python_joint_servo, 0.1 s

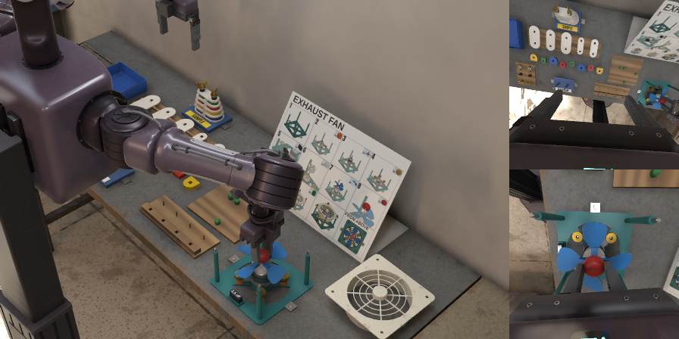R joints 89 73 -126 115 -55 -15 -145, 339 -331 114, 0 0 -100, 100 4 0, 36. L joints 136 20 -124 90 -75 42 153, 510 115 467, 0 0 -100, 0 -100 0, 110. Torso joints 923. Base. Camera -576 -1173 1452, 55 52 -65, 68 -73 -1
right.servo_j([1.548, 1.268, -2.204, 2.004, -0.962, -0.269, -2.524])
right.gripper.move(0.036)
left.servo_j([2.372, 0.344, -2.158, 1.576, -1.312, 0.739, 2.674])
left.gripper.move(0.110)
torso.move(0.923)
base.move(0.000, 0.000, 0.000)

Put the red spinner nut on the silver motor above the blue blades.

right.servo_j([1.540, 1.262, -2.206, 1.999, -0.953, -0.272, -2.525])
right.gripper.move(0.024)
